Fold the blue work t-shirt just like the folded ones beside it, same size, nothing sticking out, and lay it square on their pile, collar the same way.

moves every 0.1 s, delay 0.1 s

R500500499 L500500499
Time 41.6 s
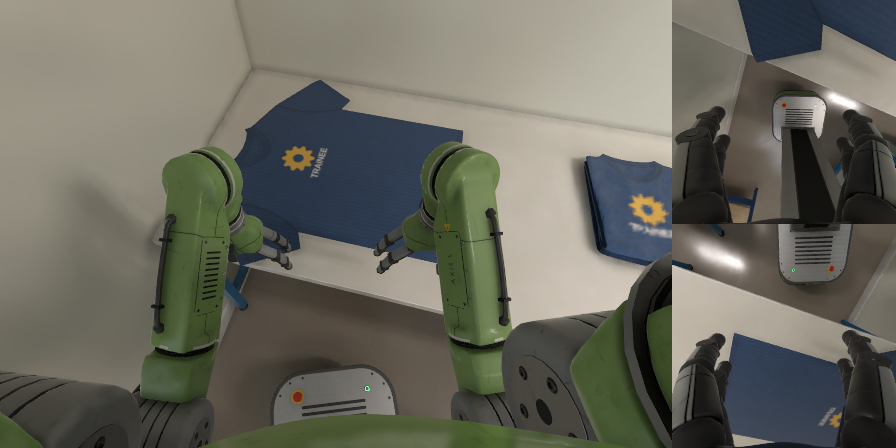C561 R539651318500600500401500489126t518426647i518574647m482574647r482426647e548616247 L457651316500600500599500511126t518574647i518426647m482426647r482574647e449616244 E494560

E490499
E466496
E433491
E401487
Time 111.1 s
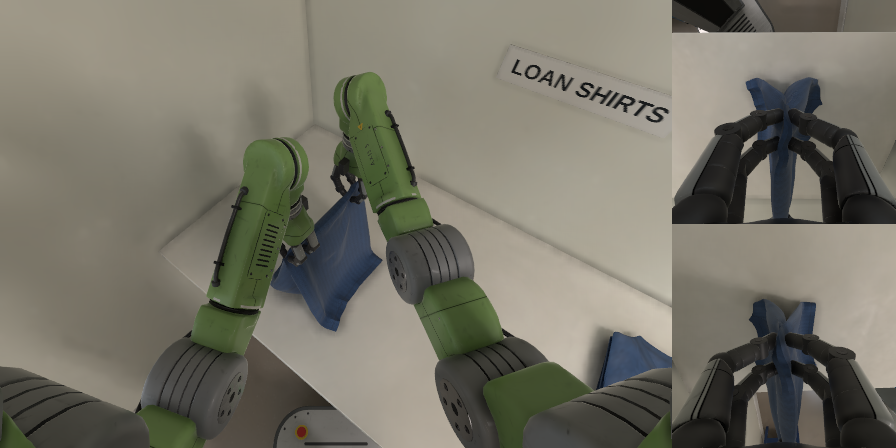C556 R510653378500600500578500437003t518489644i518508643m482510644r482490644e532606305 L478653338500600500422500563001t518510645i518493644m482492644r482509644e457616268 E500556

R501492500 L500492500501500502500
R501490501502500502500 L500489501502500502500
R501487501502501503500 L501487502502501502500
R502485502503501504500 L500485504503501503500
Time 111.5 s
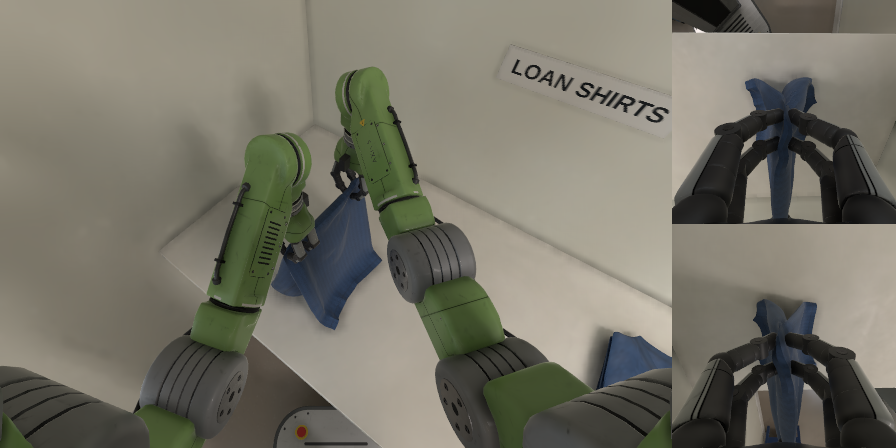C556 R510650379498600502578503437003t518489644i518508643m482510644r482490644e532605305 L478650339498600502422497563001t518510645i518493644m482492644r482509644e457615268 E500556

R502483503503501504500 L500484505504501504500
R503482503503502504500 L500482506504502505500
R504480504504502505500 L500480507504502506500
R505480505505503506500 L500480508505503506500
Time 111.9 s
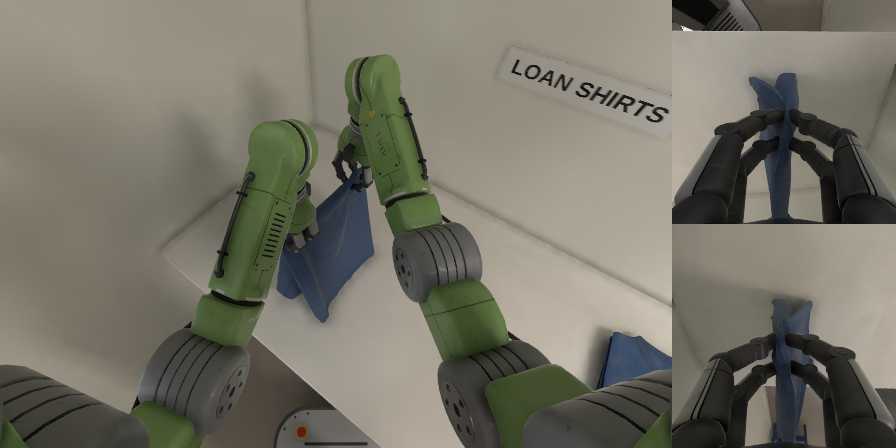C556 R511642381491599507576511436003t518489644i518508643m482510644r482490645e535604305 L477643342491599508424488564001t518510645i518493644m482492644r482509645e459609270 E500556

R505480505505504506500 L500480509506504506500
R506480505505504506500 L500481511506504506500
R507481505505505505500m500470483 L501482511505505505500
R508483506505506505500 L502482512505506505500t500478488
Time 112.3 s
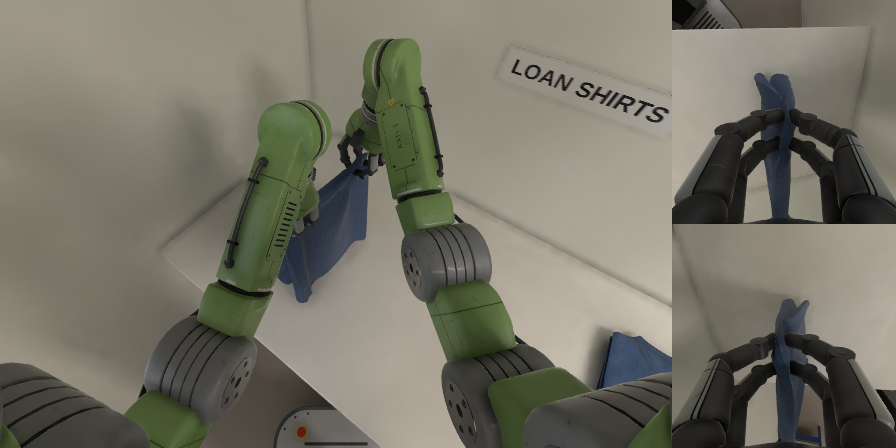C556 R512635384484598515571522433003t518489645i518508643m482510644r482490645e537604305 L477635347484598515429478567001t519510645i518493644m482492644r482510645e461608272 E500556

R508484505505506505500 L502483513505506504500
R510484504504507504500 L503484513504507504500
R512483504504508503500 L504484514504508504500
R514484503504508503500i500473484 L505484515505508503500
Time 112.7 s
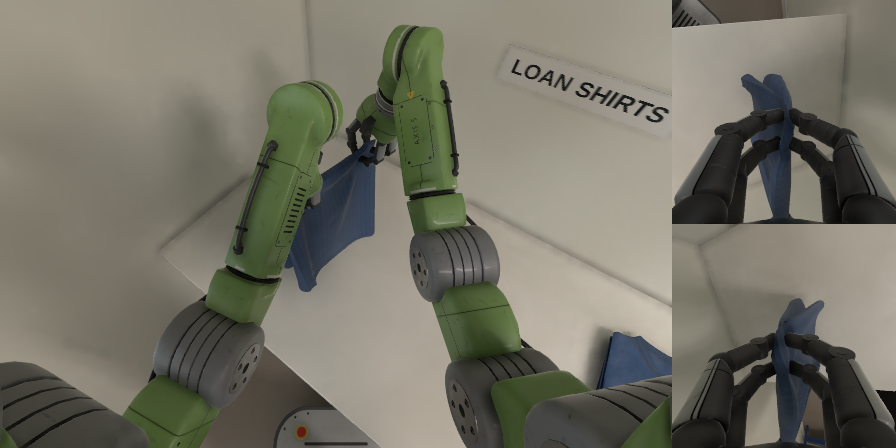C556 R516628387479595523563531428003t518489645i518507643m482509644r482489645e540604305 L478628353480595523437469572001t519510645i518493644m482492644r482510645e463605276 E500556

R516485501504509503500 L506485515505509503500
R516486500504510502500 L506486515504510502500
R515488500503509502500 L506488514504510502500m500530482
R514490500502508502500 L505489512504508502500
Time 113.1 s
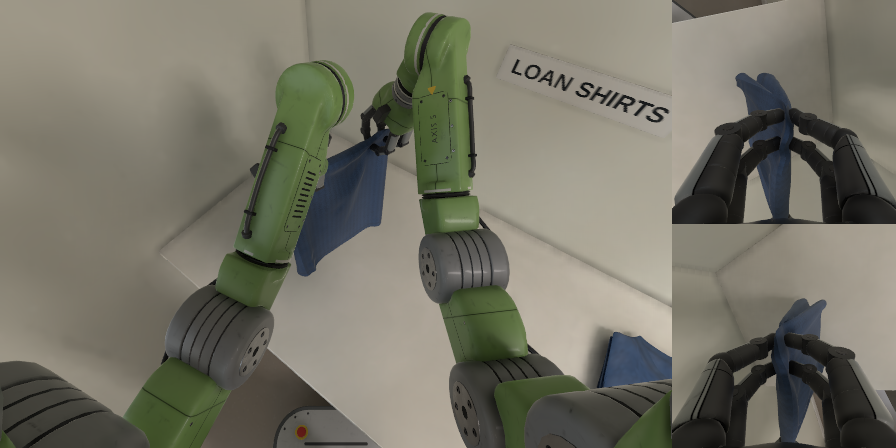C556 R523622389479593532551538423003t518488645i518507643m482509644r482489645e542605304 L480622361479593531449463577001t519510645i518493644m482492644r482510645e465603281 E500556

R512491500502508501500 L505491510503507501500
R510493500502507500500 L504493508502506501500
R508494499502505500500 L502494507502505500500
R505496499501503501500 L501496504501504500500
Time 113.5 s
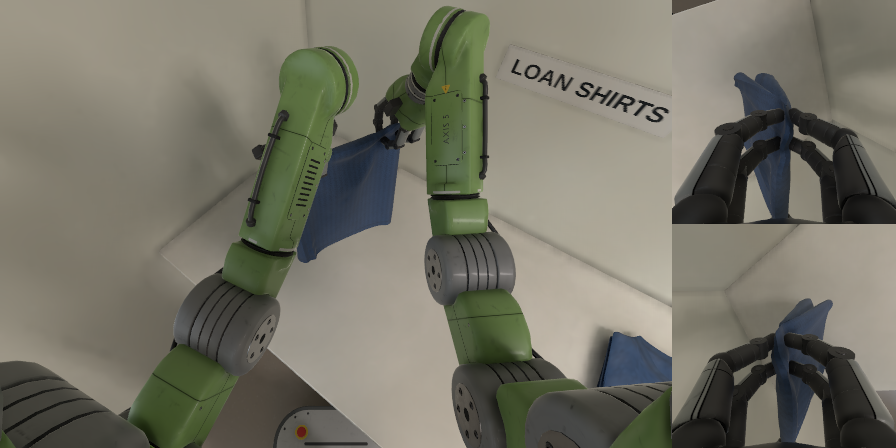C556 R528618389482591537541541419003t518489645i518507643m482509644r482489645e544605303 L483618366481591537458459581001t519510645i518493644m482492644r482510645e467603284 E500556

R503498499 L501497501
R501498499500501500500 L500499499501501500500
L500499499
hold
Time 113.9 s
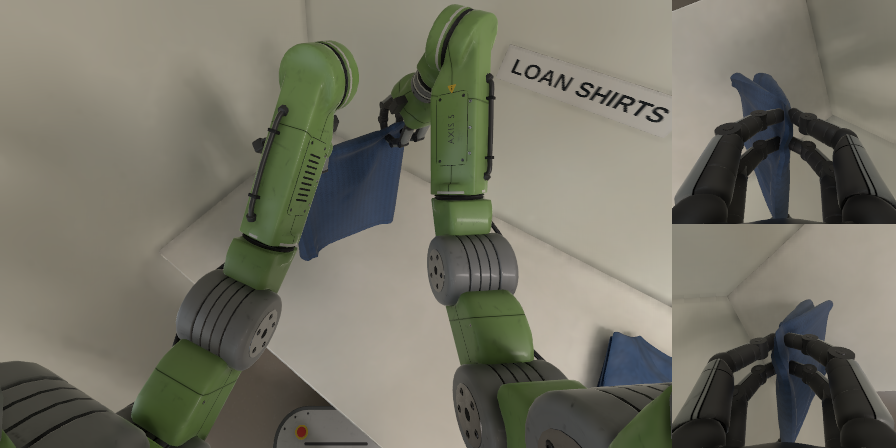C556 R530617390482591538538542418002t518489645i518507643m482509644r482489645e545605303 L483617368482591538462458582001t519510645i518493644m482492644r482510645e467603285 E500556

hold
hold
hold
R499499498 L499499498
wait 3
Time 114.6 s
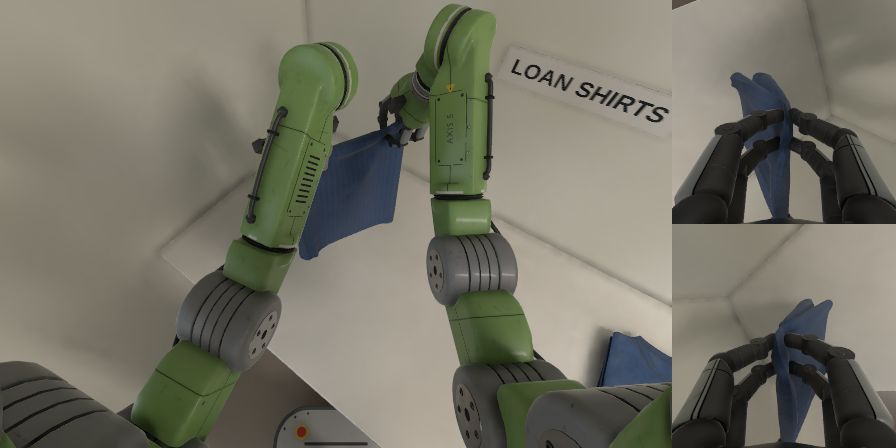C556 R530617390482591538538542418002t518489645i518507643m482509644r482489645e545605303 L483617368482591539462458582001t519510645i518493644m482492644r482510645e467603285 E500556

R500499498
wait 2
B500500499
B501498494
B502496486
B503494477
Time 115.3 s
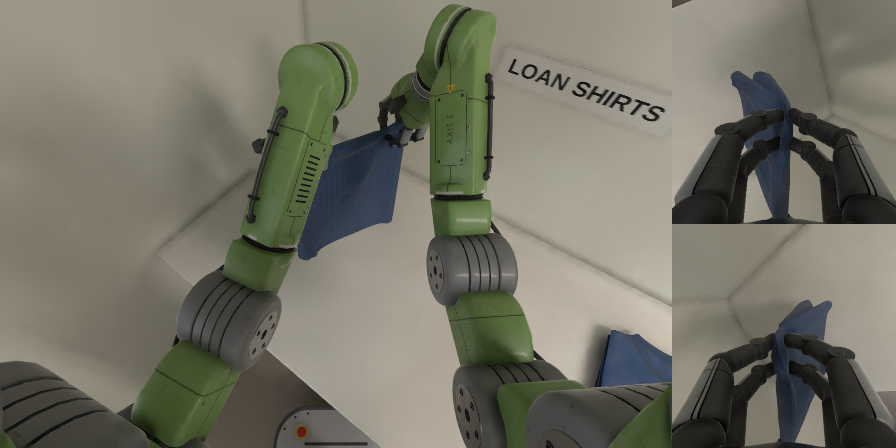C556 R530617390483591538539542418002t518489645i518507643m482509644r482489645e545605303 L483617368483591539461458582001t519510645i518493644m482492644r482510645e468603285 E500556

B504491468
B505488460
B506486452
B506485445
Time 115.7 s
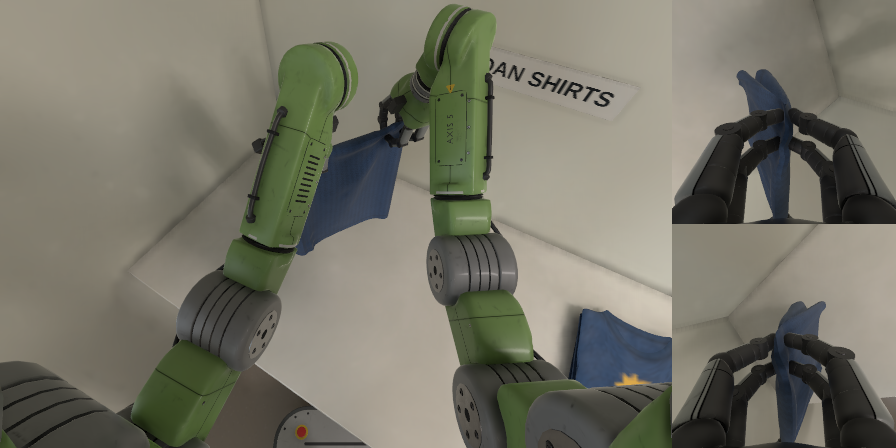C556 R530617390483591538539542418002t518489645i518507643m482509644r482489645e546605303 L483617368483591539461458582001t519510645i518493644m482492644r482510645e468603285 E500556

B507483439
B507481433
Lm500530481 B508479428
B508478425
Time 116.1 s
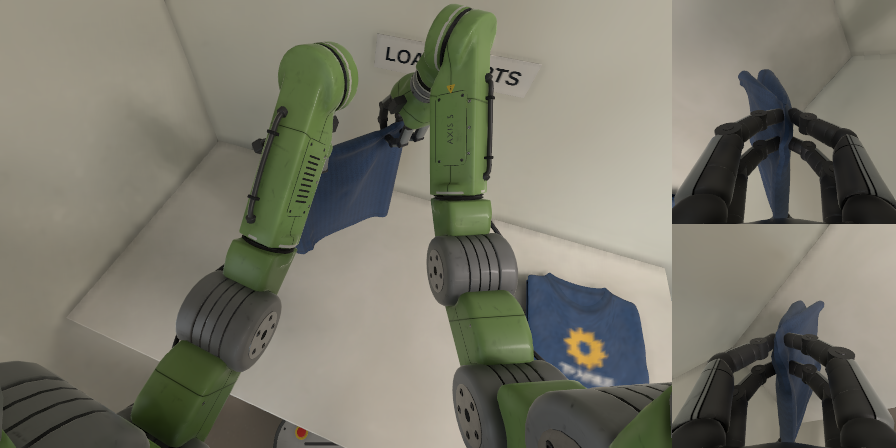C556 R530617389482591538539542418002t518489645i518507643m482509644r482489645e542605303 L483617368483591539461458582001t519510645i518493644m482492644r482510645e465603283 E500556

B509478422
B509477419
B509477419
B509477420
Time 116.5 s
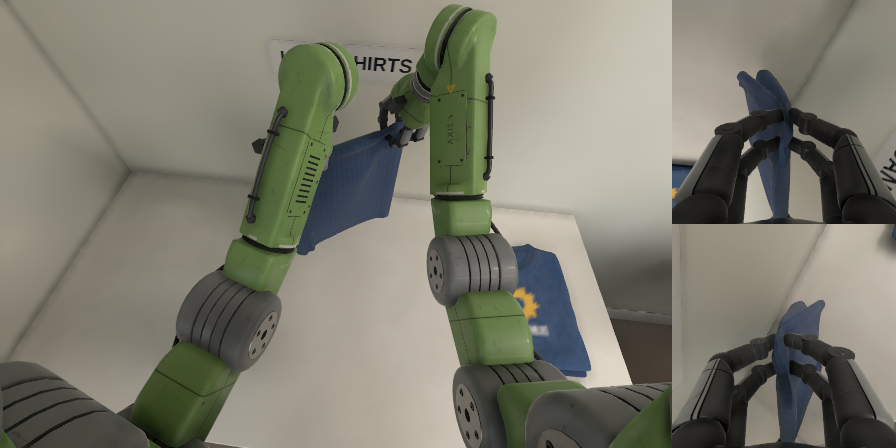C556 R530617389482591538538542418002t518489645i518507643m482509644r482489645e541605303 L483617368482591539462458582001t519510645i518493644m482492644r482510645e464603282 E500556

Rt501522489 B509478421
B508478423
B508478425
Rt501522488i500473484m500470482r500532480 B508480430
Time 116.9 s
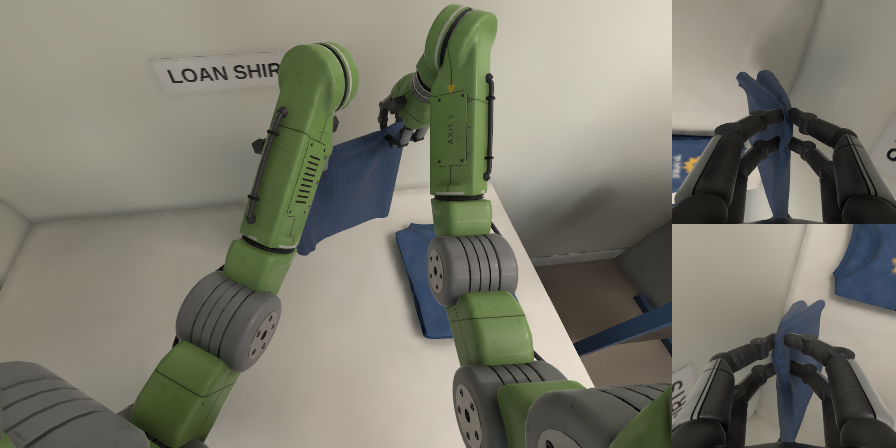C556 R530617389482591538538542418002t518489645i518507643m482509644r482490645e542605303 L483617367482591539462458582001t519510645i518493644m482492644r482509645e464603282 E500556

B507482435
L498499498 B507483441
Le502504506 B506485447
B505487455
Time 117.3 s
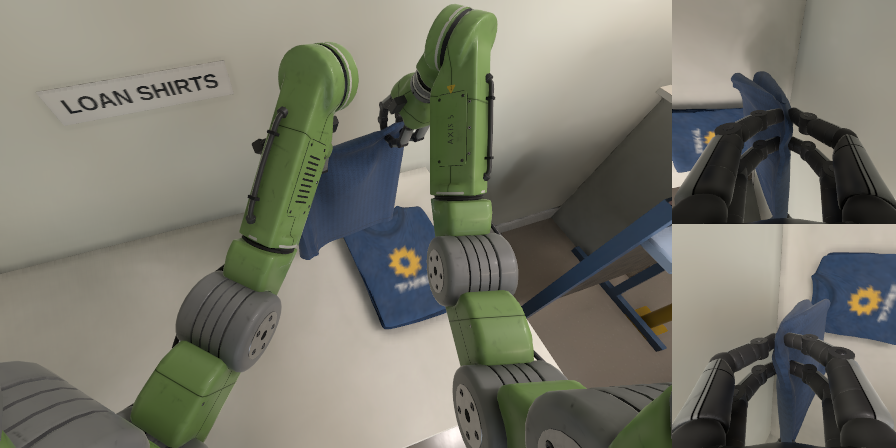C556 R530617389482591538538542418002t518489645i518507643m482509644r482490645e542605303 L483617367482590539462457582001t519510645i518493644m482492644r482509645e465603283 E500556

B504490462
B504492471
B503494479
B502497488
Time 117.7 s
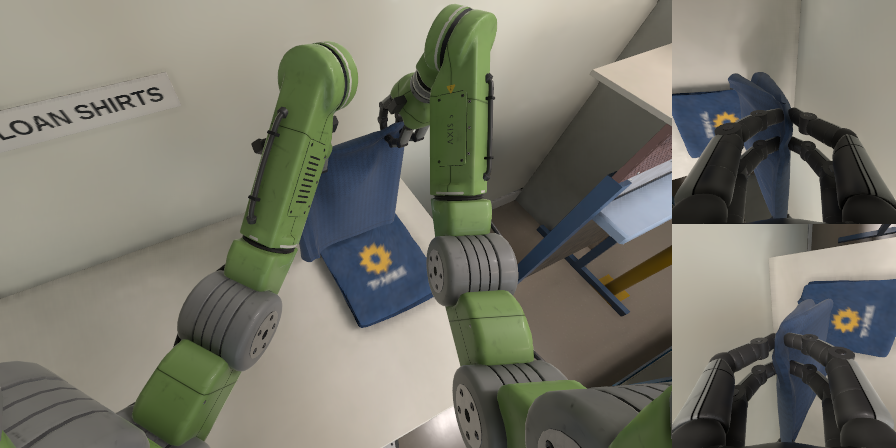C556 R530617389482591538538542418002t518489645i518507643m482509644r482490645e544605303 L483617368482590539462457582001t519510645i518493644m482492644r482509645e467603285 E500556

hold
hold
hold
hold
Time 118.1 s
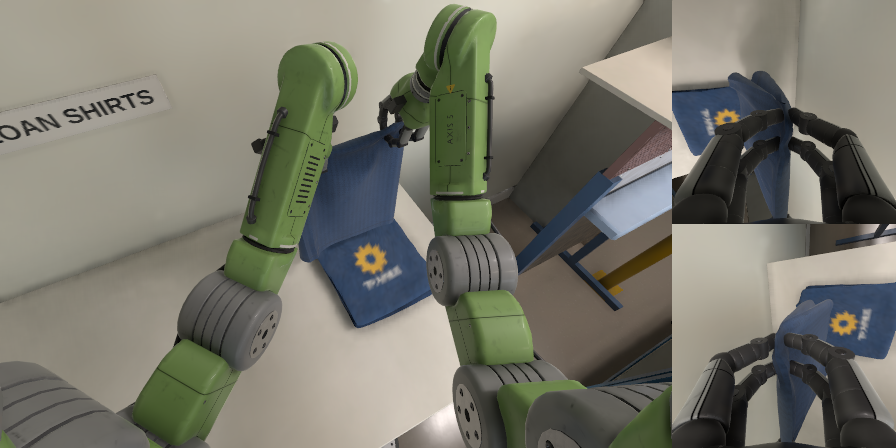C556 R530617389482591538539542418002t518489645i518507643m482509644r482490645e545605303 L483617368482591539462458582001t519510645i518493644m482492644r482509645e467604285 E500556

hold
hold
hold
hold
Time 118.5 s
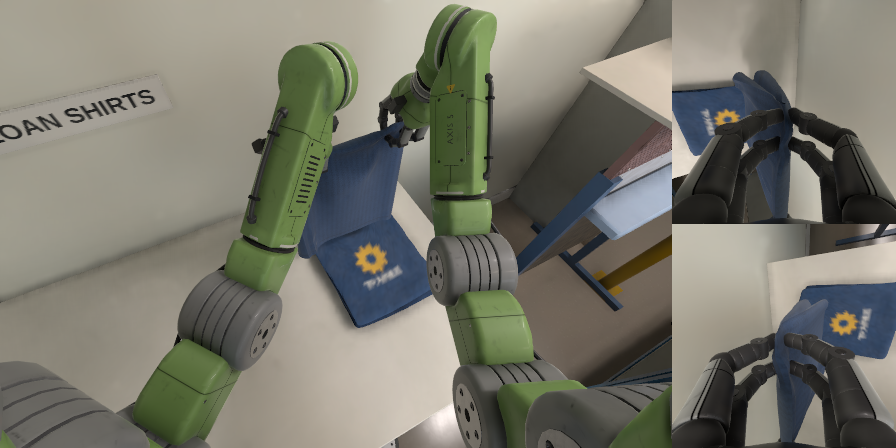C556 R530617390482591538538542418002t518489645i518507643m482509644r482490645e545605303 L483617368482591539462457582001t519510645i518493644m482492644r482509645e467604285 E500556

hold
hold
hold
hold
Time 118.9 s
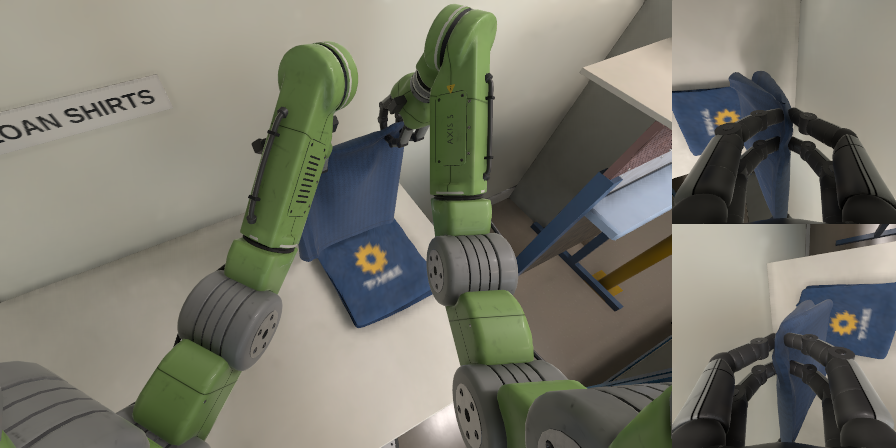C556 R530617390482591538538542418002t518489645i518507643m482509644r482490645e545605303 L483617368482591539462458582001t519510645i518493644m482492644r482509645e468603285 E500556

hold
hold
hold
hold
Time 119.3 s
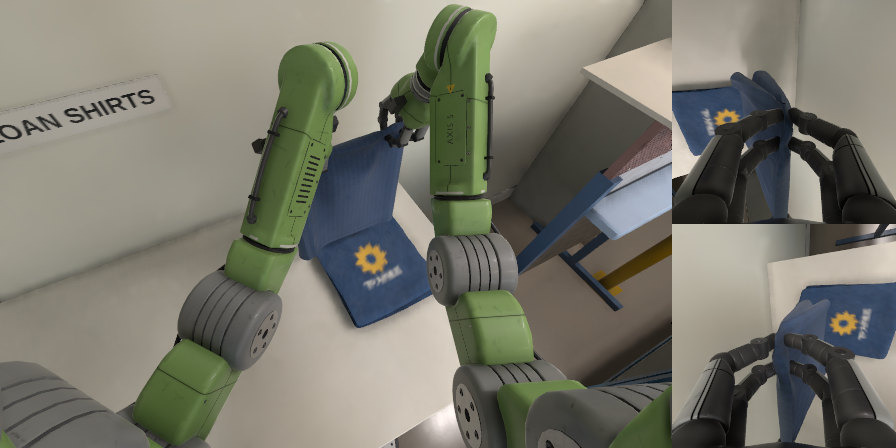C556 R530617390482591538538542418002t518489645i518507643m482509644r482490645e545605303 L483617368482591539462458582001t519510645i518493644m482492644r482509645e467604285 E500556

hold
hold
hold
hold
hold
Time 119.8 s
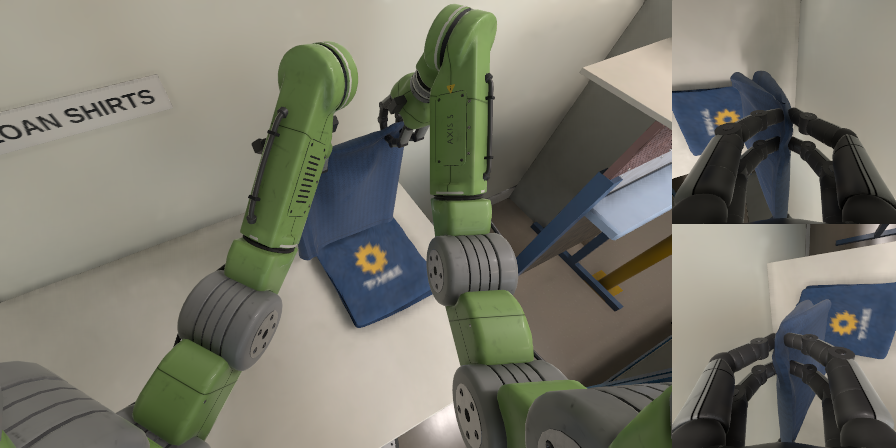C556 R530617390482591538538542418002t518489645i518507643m482509644r482490645e545605303 L483617368482591539462457582001t519510645i518493644m482492644r482509645e467603285 E500556

hold
R499499500 L499499500
R499499501 L499499501
R499499504 L499499504
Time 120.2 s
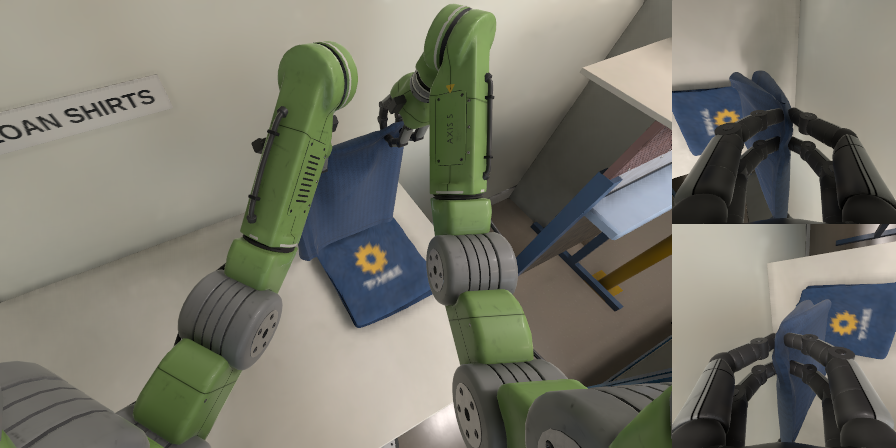C556 R530617390482591538539542418002t518489645i518507643m482509644r482490645e545605303 L483617368482591539462457582001t519510645i518493644m482492644r482509645e467604285 E500556

R499499507 L499499507
R499499510501500501500 L499500510501500501500
R499499513 L499500512
R498499516501500501500 L498500514501499500500
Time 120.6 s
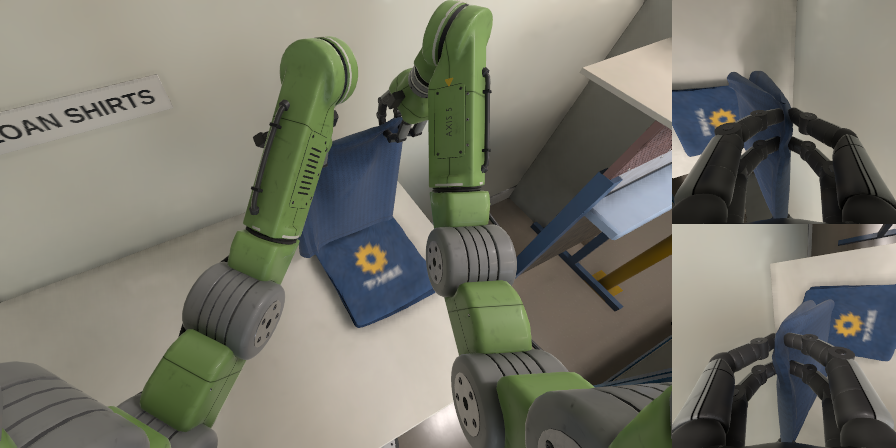C556 R530617394482590538538543418002t518489645i518507643m482509644r482490645e545604306 L483617372481590539462457582001t519510645i518493644m482492644r482509645e468603288 E500556

R497500518502499500500 L497499517501499500500
R497500519502499500500 L497500519502500501500
R496500520502500501500 L497501519
R496501521502500501500 L497501519502499500500
